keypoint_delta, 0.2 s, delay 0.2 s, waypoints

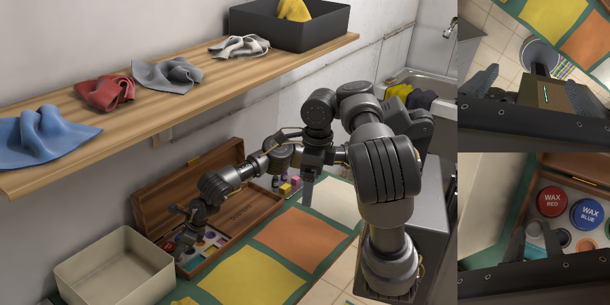R -162 998 1039, -43 90 6, 14 0 99, 28. L 199 605 843, 0 100 0, 32 0 95, 110. Base. Camera 1060, 0 52 86, 100 0 0

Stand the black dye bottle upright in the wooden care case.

R510471514500499500500500500 L501500500 B500500500
